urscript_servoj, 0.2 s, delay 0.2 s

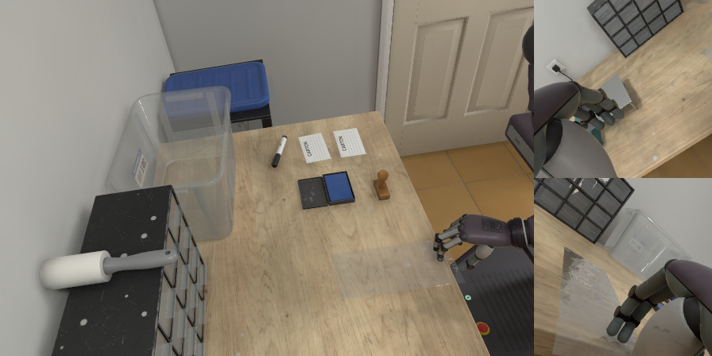R joints -44 68 9 120 -107 87 165, 486 149 13, 50 -18 -85, 80 -28 53, 38, tips 22 -4 140, 20 49 141, 4 49 141, -9 32 71, -22 32 63. L joints 14 -19 -14 109 -2 48 -35, 376 509 327, 0 0 -100, -100 0 0, 114, tips 15 24 137, 21 -109 141, 4 -109 141, -13 -110 136, -28 -111 118. Torso joints 578. Camera 840 697 897, 3 -71 -70, -99 8 -13
servoj([-0.7667, 1.1788, 0.1646, 2.0955, -1.8753, 1.5260, 2.8828]) # right
rq_move(170) # right
set_thumb([0.022, -0.004, 0.140]) # right
set_index([0.020, 0.049, 0.141]) # right
set_middle([0.004, 0.049, 0.141]) # right
set_ring([-0.009, 0.032, 0.071]) # right
set_little([-0.022, 0.032, 0.063]) # right
servoj([0.2505, -0.3270, -0.2373, 1.9056, -0.0341, 0.8340, -0.6085]) # left
rq_move(0) # left
set_thumb([0.015, 0.024, 0.137]) # left
set_index([0.021, -0.109, 0.141]) # left
set_middle([0.004, -0.109, 0.141]) # left
set_ring([-0.013, -0.110, 0.136]) # left
set_little([-0.028, -0.111, 0.118]) # left
set_torso([0.578])

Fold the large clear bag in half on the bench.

servoj([-0.7287, 1.0938, 0.0802, 2.2656, -2.1993, 1.4388, 2.9202]) # right
set_index([0.021, 0.049, 0.141]) # right
set_ring([-0.009, 0.032, 0.070]) # right
servoj([0.2502, -0.3260, -0.2379, 1.9048, -0.0337, 0.8337, -0.6090]) # left
